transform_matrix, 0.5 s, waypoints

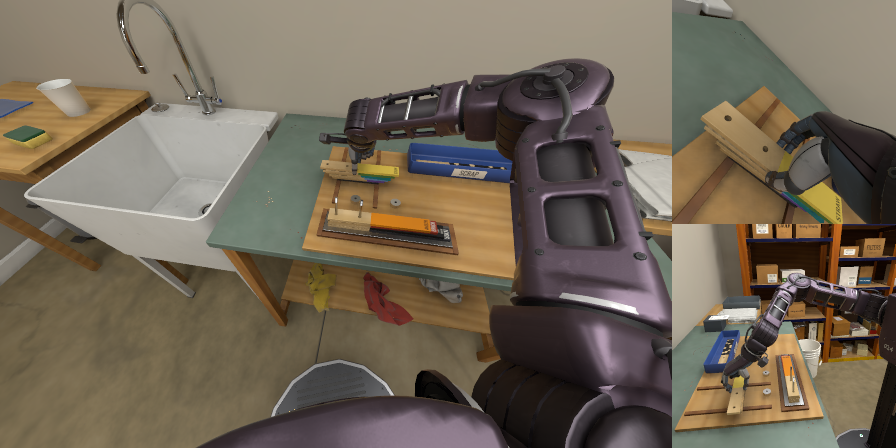R 623 -159 912, 0 0 -100, 94 -33 0, 29, tips 13 18 104, 20 60 105, 5 60 105, -8 34 52, -18 33 47. Base. Camera 126 -15 1304, 61 -11 -79, -18 -98 0
matrix: 0.332 0.943 -0.003 0.623 0.943 -0.332 -0.001 -0.159 -0.002 -0.002 -1.000 0.912; gripper: 0.029; thumb: 0.013 0.018 0.104; index: 0.020 0.060 0.105; middle: 0.005 0.060 0.105; ring: -0.008 0.034 0.052; little: -0.018 0.033 0.047
base: 0.000 0.000 0.000

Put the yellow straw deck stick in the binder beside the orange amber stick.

matrix: 0.332 0.943 -0.002 0.583 0.943 -0.332 -0.001 -0.157 -0.002 -0.002 -1.000 0.957; gripper: 0.014; thumb: 0.014 0.035 0.100; index: 0.019 0.049 0.103; middle: 0.005 0.052 0.102; ring: -0.008 0.034 0.049; little: -0.018 0.034 0.044
